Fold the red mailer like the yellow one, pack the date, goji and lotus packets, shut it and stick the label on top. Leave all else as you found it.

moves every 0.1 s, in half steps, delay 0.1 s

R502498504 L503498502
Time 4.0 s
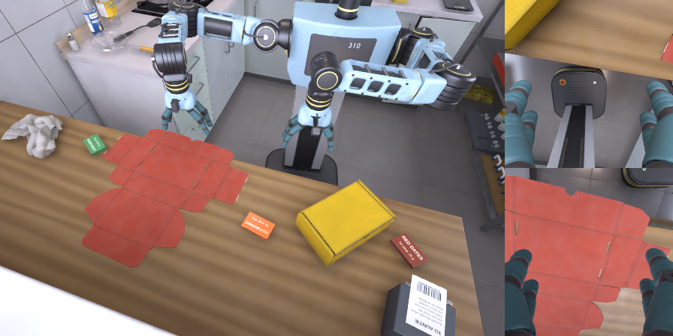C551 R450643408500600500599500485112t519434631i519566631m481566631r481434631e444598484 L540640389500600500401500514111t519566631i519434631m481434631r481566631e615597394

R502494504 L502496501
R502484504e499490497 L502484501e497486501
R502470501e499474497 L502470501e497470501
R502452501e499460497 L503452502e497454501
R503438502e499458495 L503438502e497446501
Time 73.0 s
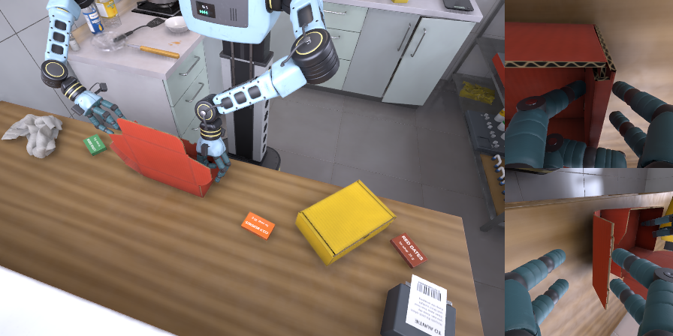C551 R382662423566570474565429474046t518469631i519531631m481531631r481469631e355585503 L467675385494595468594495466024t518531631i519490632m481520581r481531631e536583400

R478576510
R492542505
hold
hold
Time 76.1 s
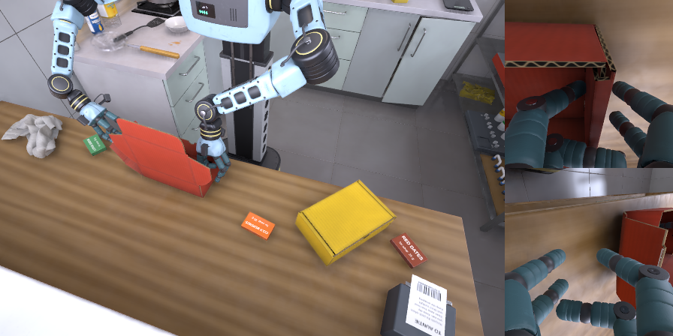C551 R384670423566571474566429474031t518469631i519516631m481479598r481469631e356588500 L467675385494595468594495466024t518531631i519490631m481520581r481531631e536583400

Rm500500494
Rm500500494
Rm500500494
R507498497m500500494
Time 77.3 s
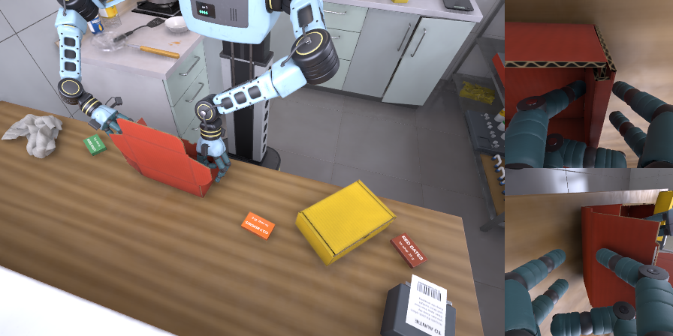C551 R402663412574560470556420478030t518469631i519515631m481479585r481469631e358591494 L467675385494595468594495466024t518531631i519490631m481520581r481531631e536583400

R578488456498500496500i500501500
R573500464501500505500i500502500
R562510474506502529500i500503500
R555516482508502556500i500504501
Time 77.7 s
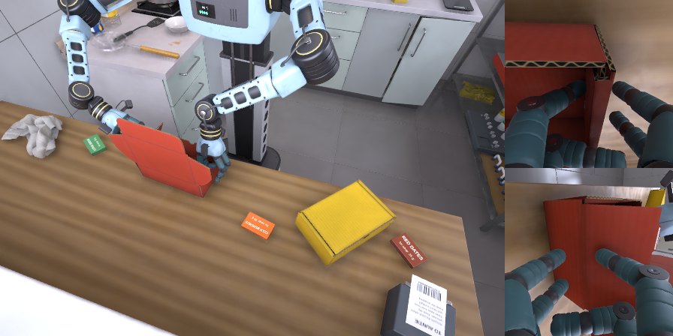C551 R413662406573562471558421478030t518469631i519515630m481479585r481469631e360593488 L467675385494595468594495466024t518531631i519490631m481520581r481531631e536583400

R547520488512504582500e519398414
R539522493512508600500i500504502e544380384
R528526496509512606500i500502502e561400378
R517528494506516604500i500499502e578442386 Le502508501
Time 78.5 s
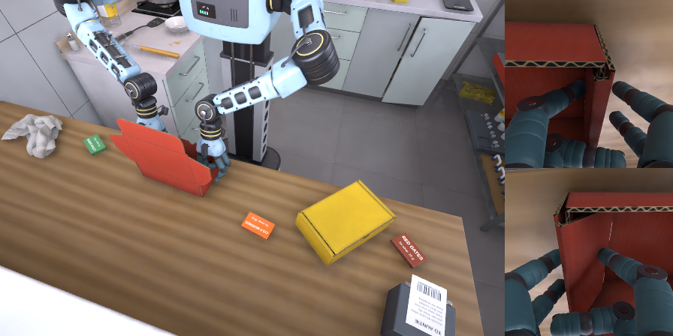C551 R420671404495596473593495464029t518469631i519514632m481479585r481468631e376575460 L467675385494595468594495466024t518531631i519490631m481519581r481531631e536583400

R481512505495504513500i500495497
R473508510i500500498e488510512
R472504511i500502498e478512522
R472504511i500501498e477514523
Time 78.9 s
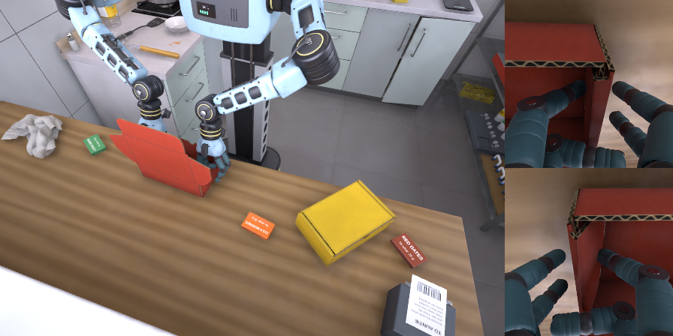C551 R417672405489595471593499463034t518469631i519519631m481479585r481468631e375576461 L467675385494595468594495466024t518531631i519490632m481519581r481531631e536583400

R479504508i500495497e483510517
R485504505i500487497
Ri500484497
hold
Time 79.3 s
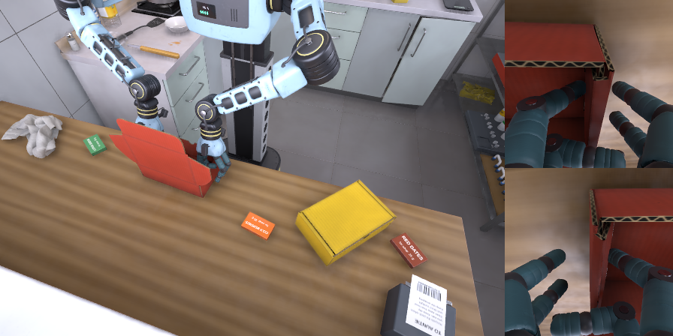C551 R415672406489595471593499463040t518469631i519525632m481479585r481468631e373577463 L467675385494595468594495466024t518531631i519490632m481519581r481531631e536583400

hold
R495510501i500484496
R495514501502500504500
R495518501503500507500
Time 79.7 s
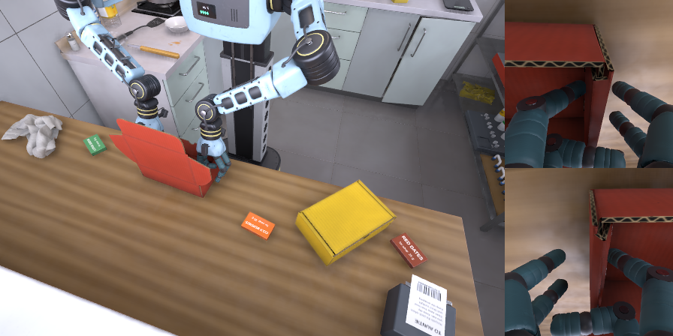C551 R415673405489595471593499463038t518469631i519524632m481479585r481468631e373577463 L467675385494595468594495466024t518531631i519490632m481519581r481531631e536583400

R497520501503502507500
R497524501503502507500m500501501
R497526501503502507500m500501504
R496524502503502507500i500489497m500502509
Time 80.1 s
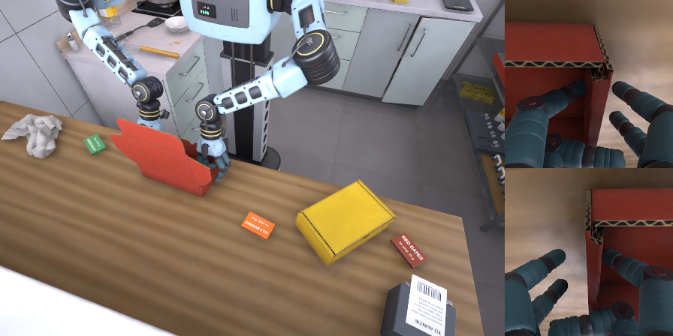C551 R415674405486595471592502462031t518469631i519517630m481479578r481468631e375578461 L467675385494595468594495466025t518531631i519490632m481519582r481531631e536583400

R496522502504502505500i500490497m500503511
Rm500504512
R495518504503500502500
hold
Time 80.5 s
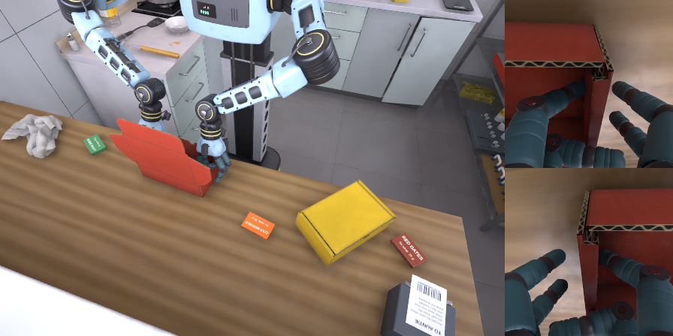C551 R415674405484595472592504461029t518469631i519514630m481479579r481468631e376579460 L467675385494595468594495466025t518531631i519490632m481519582r481531631e536584400

R496518502
hold
hold
R499504502503498499500 L501500498502502501500
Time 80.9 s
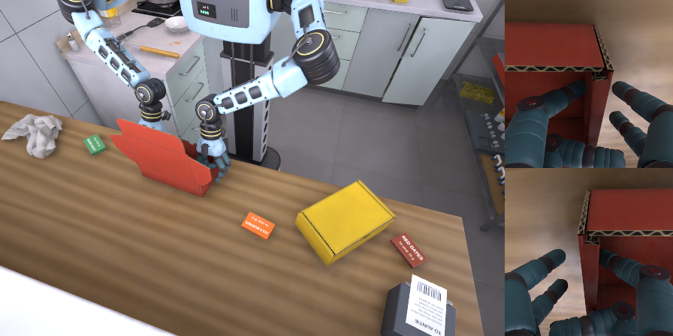C551 R415674405484595472592504461029t518469631i519514630m481479579r481468631e376579460 L467675385494595468594495466025t518531631i519490632m481519582r481531631e536584400

R504494500502498497500 L498488499503504502500
R514486497500496493500 L488482500504506505500
R521480492498496492500m500499504 L481476505505506508500m500503502e501484498
R520464493m500496500 L481462508m500504498
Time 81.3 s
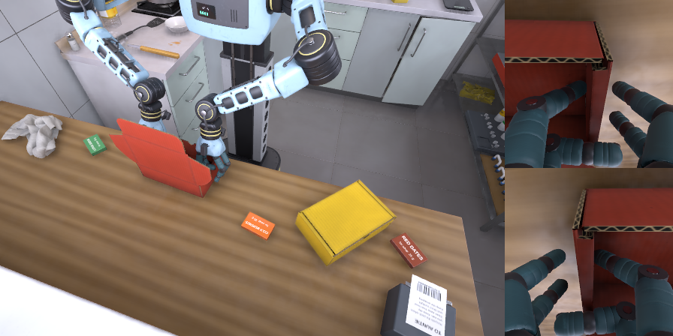C551 R417673404487595472593502462024t518469631i519509628m481481588r481468631e375578461 L465673384491595470593497463023t518531631i519492631m481519588r481531631e537582400

R514446499m500496497 L488446509501502505500m500503496
R508438502m500499498 L494438506m500501498
L498454503
R502478501501500498500 L501476503
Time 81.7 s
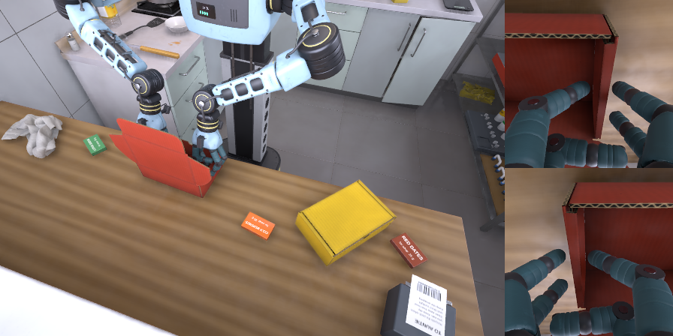C551 R419665404488595471593500463022t518469631i519507627m481478585r481468631e374574462 L464664386489595471593500463021t518531631i519493630m481522585r481531631e538578400

hold
hold
hold
R493482508508500498500t500498500i500523504m500516528r500499500 L522470499515498495500t500501500i500482501m500484528r500501500
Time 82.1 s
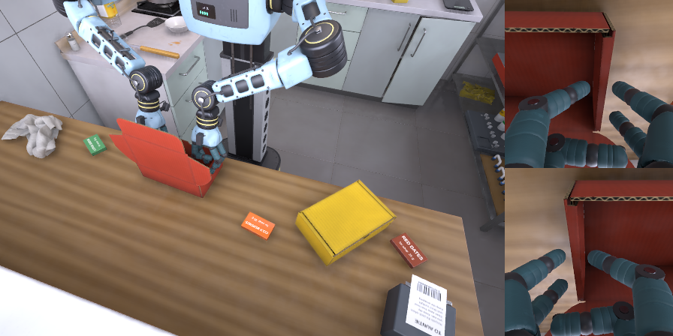C551 R419664403489595471593500463022t518469631i519507627m481479585r481468631e374574462 L464663385489595471593500463021t518531631i519493630m481522585r481531631e539577400

R486466515515500495500i500526504m500551546 L547444496529496490500t500513500i500463500m500442545r500513500
R474448524524498491500m500544539 L588432481537486489500i500466500m500443539
R466442533529496490500m500537519r500499500 L622442468536474491500t500509500m500451520r500510500
R456448542529490490500m500522506e480482525 L648462456526460495500m500473505e610482534
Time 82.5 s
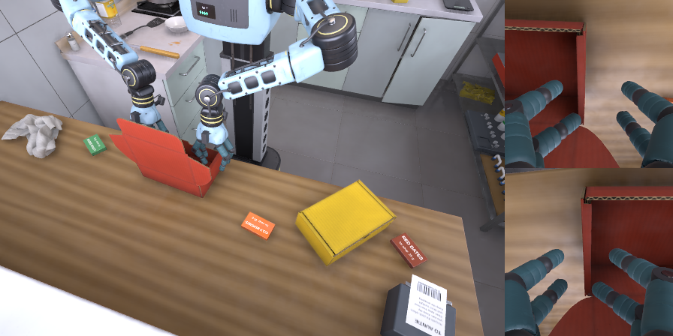C551 R415657407493598481593500464048t518467631i519531631m481520628r481468631e371570466 L475655383495599486595501468067t518543631i519460631m481470630r481542631e549573401

R447458550526484492500 L662480448518452497500e614492543
R441472556519478495500 L667492446511448497500i500499500e612498551
R435482559514474497500 L668496445508446498500m500497500e602502556
R432488562511472497500 L668498445508446498500e589500558
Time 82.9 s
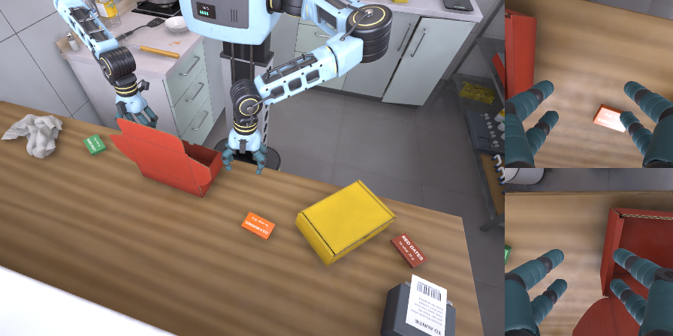C551 R407652415498600493596500474049t518467631i519532631m481532631r481467631e364567475 L501652374498600494600502495070t518543631i519457631m481457631r481543631e567572409

R432492562508472498500 L669498443507446500500
R432492562508472498500 L669498443507446500500
R435492559507472500500 L666498445505448499500
R444494550507476500500 L643498453507454497500
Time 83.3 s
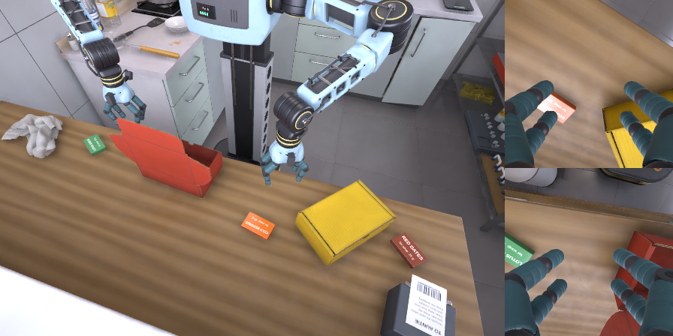C551 R396650425500600497599500489049t518467631i519532631m481533631r481467631e358567487 L527652365499600498597502524070t518543631i519457631m481457631r481543631e580573418

R455496540507482500500 L613498463504464498500
R473498526 L572498478504478498500
hold
R496500507502498501500 L514500497
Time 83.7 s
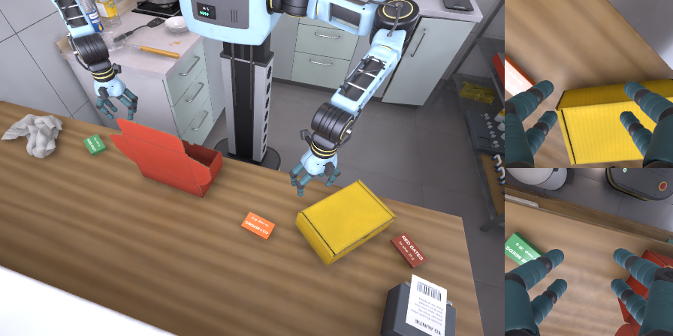C551 R390650430500600500600500497049t518467631i519532631m481533631r481467631e356568493 L542652360499600500592500539070t518543631i519457631m481457631r481543631e583574421

hold
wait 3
R499498502
R498498503
R497498505
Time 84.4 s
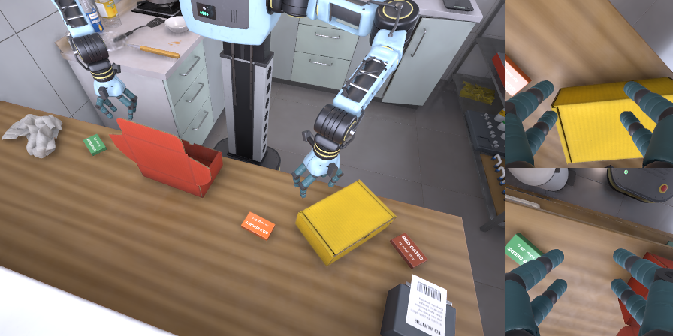C551 R390650430500600500600500498049t518467631i519532631m481533631r481467631e356568493 L542652360500600500592500540070t518543631i519457631m481457631r481543631e583574421

R497500505
R498500503
hold
hold
hold
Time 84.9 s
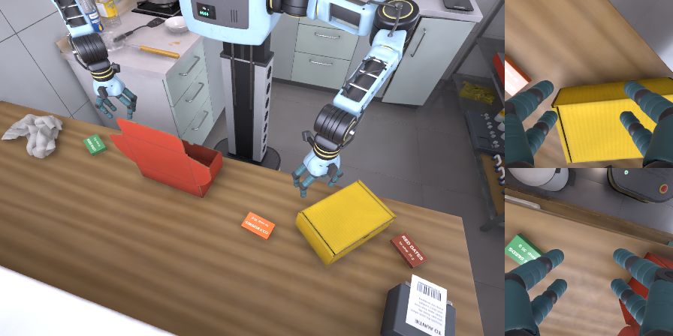C551 R390650430500600500600500498049t518467631i519532631m481533631r481467631e356568494 L542652360500600500592500540070t518543631i519457631m481457631r481543631e583574421

B500505500
B500516500
B500529500
B500540500
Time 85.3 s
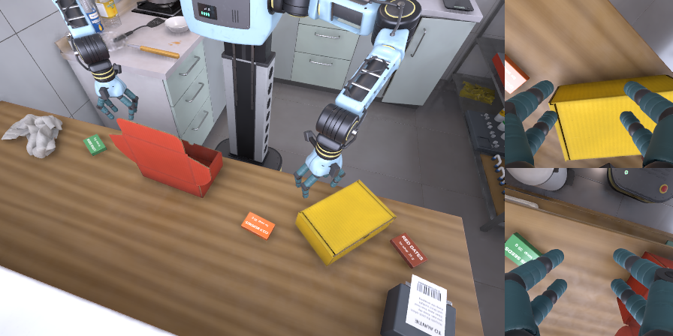C551 R394650429501600500600499498049t518467631i519532631m481533631r481467631e362568492 L546651358501600500592499539070t518543631i519457631m481457631r481543631e588574419

B500549501
B500556501
B500561500
B501562500
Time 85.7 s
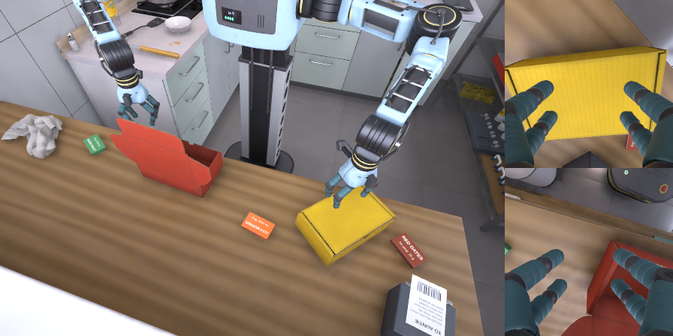C551 R416650420500600500600500498049t518467631i519532631m481533631r481467631e382568483 L569652350500600500592500540070t518543631i519457631m481457631r481543631e609574411

B501561500
B500556501
B500550500
B500540501
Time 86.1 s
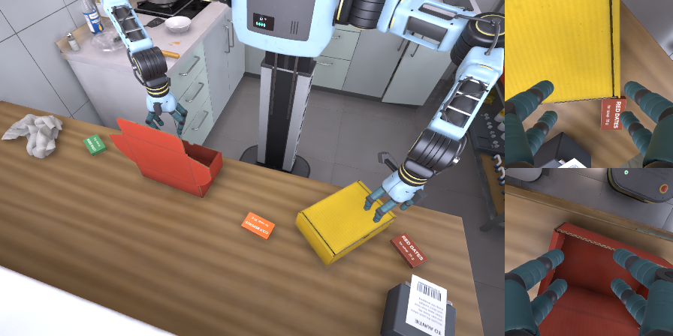C551 R439650411500600500600500498049t518467631i519532631m481533631r481467631e405568474 L592652340500600500592500540070t518543631i519457631m481457631r481543631e631574402

B500530500
B500517500
hold
hold
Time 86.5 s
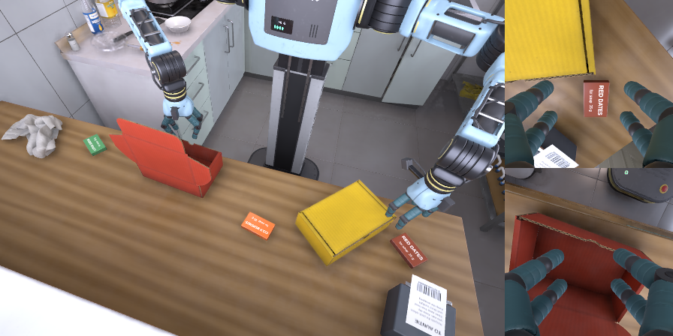C551 R447650408500600500600500498049t518467631i519532631m481533631r481467631e412568472 L600652337500600500592500540070t518543631i519457631m481457631r481543631e639574399

hold
hold
hold
L504500500
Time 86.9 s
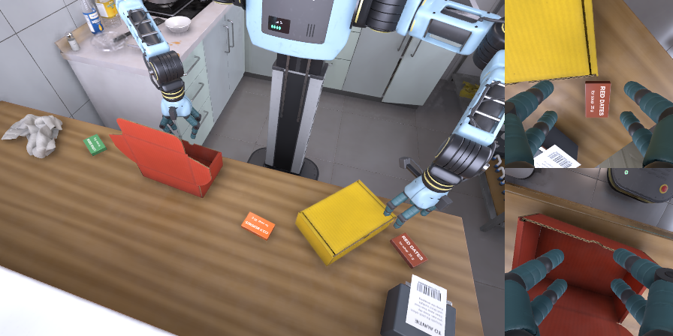C551 R446650408500600500600500498049t518467631i519532631m481533631r481467631e412568471 L599652338500600500592500540070t518543631i519457631m481457631r481543631e639574399

hold
hold
hold
hold
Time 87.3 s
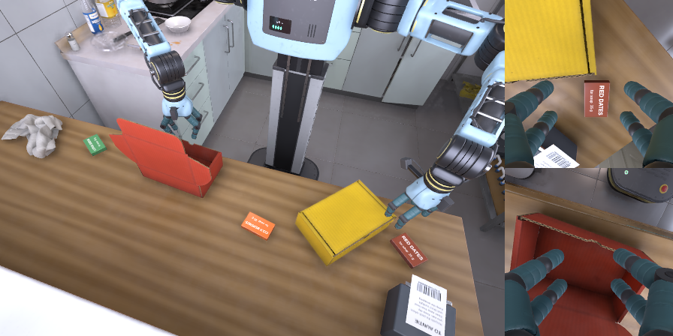C551 R446650408500600500600500498049t518467631i519532631m481533631r481467631e412568471 L599652338500600500592500540070t518543631i519457631m481457631r481543631e639574399

hold
L513504482
L526512460
L542532441
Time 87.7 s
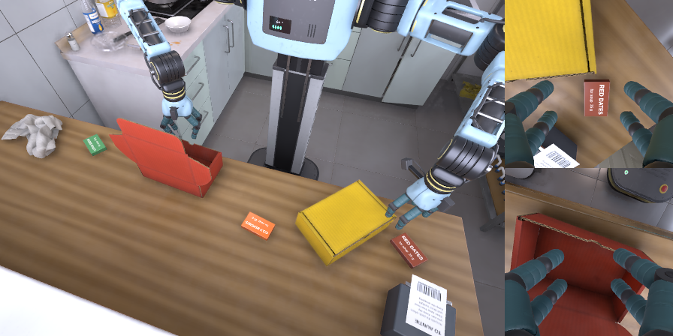C551 R446650408500600500600500498049t518467631i519532631m481533631r481467631e412568471 L600653335500600500592500540070t518543631i519457631m481457631r481543631e638574398

L551550435
L551558446
L543552460
L527534479
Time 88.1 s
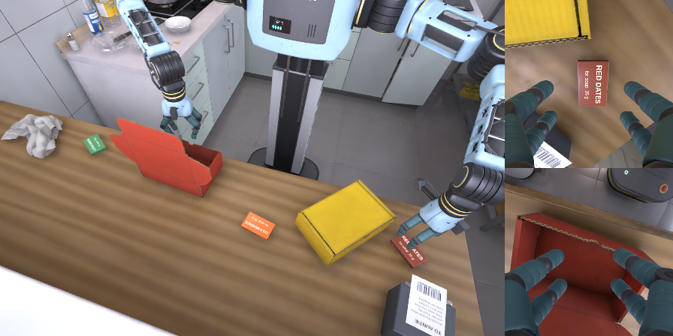C551 R446650408500600500600500498049t518467631i519532631m481533631r481467631e412568471 L608661326499600501592500540070t518543631i519457631m481457631r481543631e632577393

hold
hold
L502500501
hold
hold
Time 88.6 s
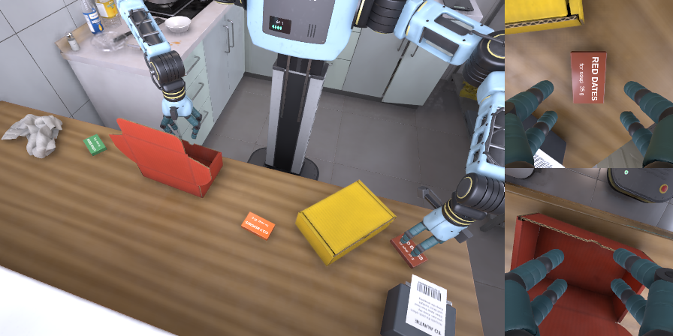C551 R446650408500600500600500498049t518467631i519532631m481533631r481467631e412568471 L610663324500600500592500540070t518543631i519457631m481457631r481543631e631578392

L498518503t500499500i500501500m500501500r500499500
L497538505
L497562505
L497574505
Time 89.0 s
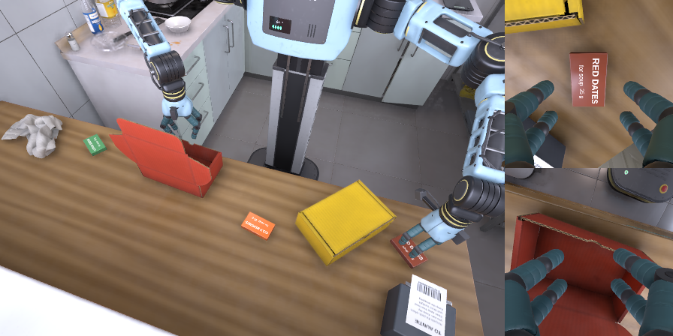C551 R446650408500600500600500498049t518467631i519532631m481533631r481467631e412568471 L609668325500600500592500540069t518543631i519457631m481457631r481543631e629580391

L498572503
L500560504
L501536503
L500518504
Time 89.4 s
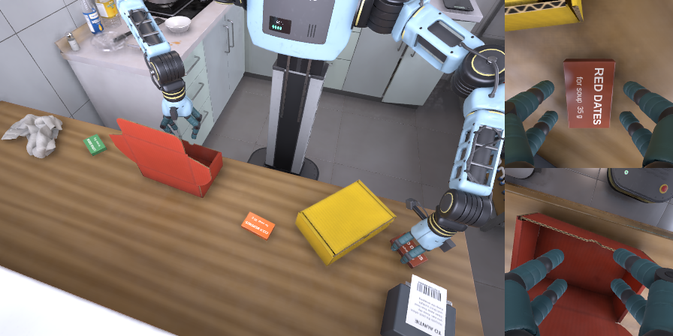C551 R446650408500600500600500498049t518467631i519532631m481533631r481467631e412568471 L609679325500600501592500540069t518542631i519457631m481457631r481543631e626585389

Le493498496
hold
hold
hold
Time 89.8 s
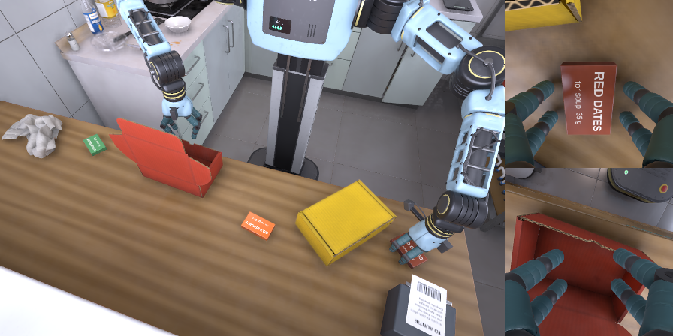C551 R446650408500600500600500498049t518467631i519532631m481533631r481467631e412568471 L609680325500600500592500540069t518542631i519457631m481457631r481543631e625585389

hold
L499500502t500488500i500512500m500512500r500488500
L499504502
Lt500489500i500512500m500512500r500488500
Lt500497500i500505500m500505500r500495500
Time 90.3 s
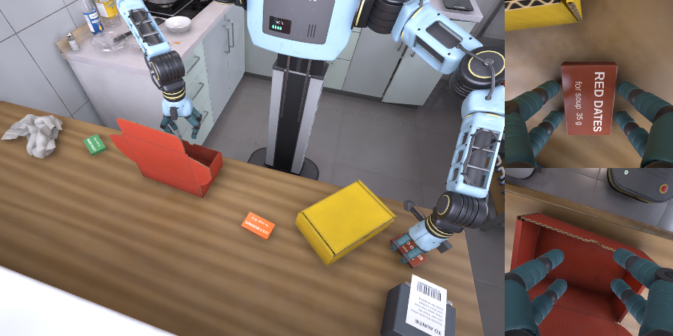C551 R446650408500600500600500498049t518467631i519532631m481533631r481467631e412568471 L609680325500600500592500540050t518533631i519466631m481466631r481534631e625585389

Lt500495499i500508499m500508499r500492499
Lt500492498i500513497m500513497r500487497
hold
hold
Li500512498m500511498
hold
hold
hold
L502498504
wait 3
L501464503
